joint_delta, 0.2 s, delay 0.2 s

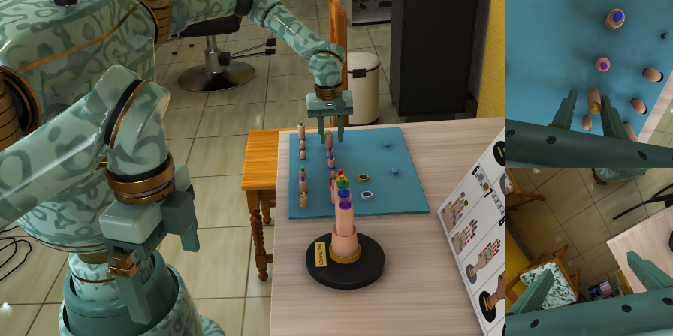R joints 93 69 -64 111 149 -141 97, 440 -362 1044, 0 0 -100, 0 100 0, 110. L joints 81 75 -99 100 -122 75 -66, 429 440 786, 2 0 -100, -96 -28 -2, 34. Torso joints 281. Base. Camera 741 -744 1463, -36 77 -52, 93 36 -11

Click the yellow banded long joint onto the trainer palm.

L496498500498499494504500 B500500500
